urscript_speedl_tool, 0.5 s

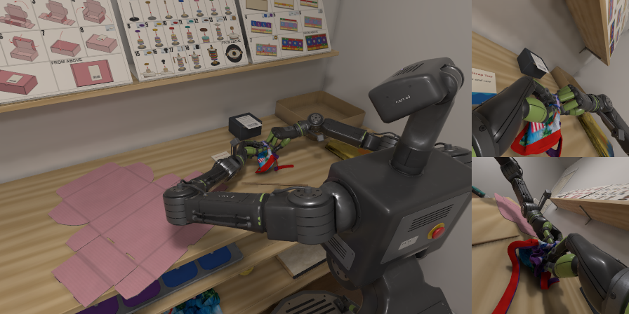R 151 661 996, -55 82 -16, -78 -57 -24, 0, tips 14 41 125, 24 48 125, 6 51 126, -10 43 56, -22 42 51. L 124 628 978, 92 14 36, 36 1 -93, 0, tips 15 -41 124, 24 -51 125, 6 -50 124, -10 -43 56, -22 -42 51. Base. Camera 1466, 1 57 82, 100 -2 0

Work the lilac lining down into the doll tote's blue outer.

speedl(in_tool([0.004, -0.005, 0.016, -0.05, 0.00, 0.01]), a=5) # right
rq_move(255) # right
set_thumb([0.000, 0.000, 0.000]) # right
set_index([0.000, 0.000, 0.000]) # right
set_middle([0.000, 0.000, 0.000]) # right
set_ring([0.000, 0.000, 0.000]) # right
set_little([0.000, 0.000, 0.000]) # right
speedl(in_tool([0.024, 0.000, -0.007, 0.00, 0.00, 0.00]), a=5) # left
rq_move(254) # left
set_thumb([0.000, 0.000, 0.000]) # left
set_index([0.000, 0.000, 0.000]) # left
set_middle([0.000, 0.000, 0.000]) # left
set_ring([0.000, 0.000, 0.000]) # left
set_little([0.000, 0.000, 0.000]) # left
set_base([0.000, 0.000, 0.000])
